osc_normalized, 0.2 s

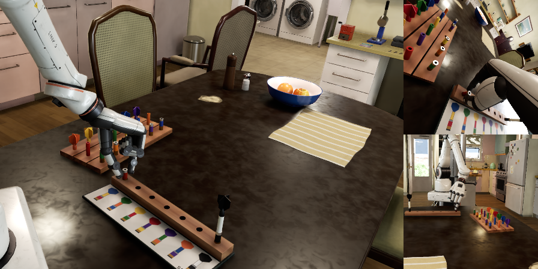R 454 233 66, 7 -25 -97, 98 18 2, 5, tips 21 46 177, 23 81 179, 9 63 90, -14 60 79, -31 60 72. Camera 102 -638 659, 50 74 -45, 85 -51 11

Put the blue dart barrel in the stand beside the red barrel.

[-0.004, -0.002, 0.094, 0.000, 0.000, 0.000, 0.68, -0.001, -0.060, 0.000, -0.006, 0.082, -0.001, 0.000, 0.003, 0.040, 0.001, -0.012, 0.057, -0.005, -0.008, 0.020]
